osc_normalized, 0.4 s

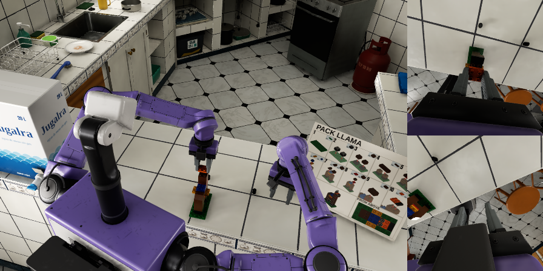R 460 -319 211, 0 0 -100, 0 -100 0, 45. L 462 -21 186, 0 0 -100, 30 -96 0, 31. Base. Camera -303 -459 1084, 66 38 -65, 51 -86 2

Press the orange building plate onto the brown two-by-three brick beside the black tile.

[0.000, 0.000, 0.000, 0.000, 0.000, 0.000, 0.04, 0.009, 0.007, -0.077, 0.000, 0.000, 0.000, 0.99, 0.000, 0.000, 0.000]
